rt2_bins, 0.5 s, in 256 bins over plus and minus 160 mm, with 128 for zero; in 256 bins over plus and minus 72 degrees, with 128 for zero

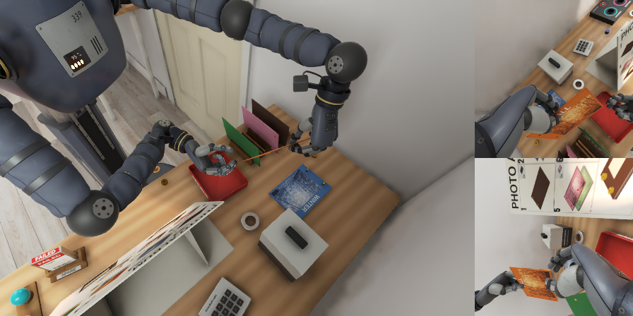R 483 17 183, 88 36 31, 48 -65 -59, 19, tips 15 30 124, 24 64 125, 6 64 125, -10 40 66, -21 39 60. L 634 77 255, -48 16 -87, -62 64 45, 0, tips 16 -42 124, 24 -54 125, 6 -53 125, -10 -43 55, -22 -42 51. Base. Camera 640 -339 743, -20 53 -82, 92 40 3

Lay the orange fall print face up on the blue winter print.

0 163 136 127 128 120 133 205 128 128 128 128 128 128 128 128 128 128 128 128 128 128 128 128 128 128 128 128 128 255 128 128 128 128 128 128 128 128 128 128 128 128 128 128 128 128 128 128
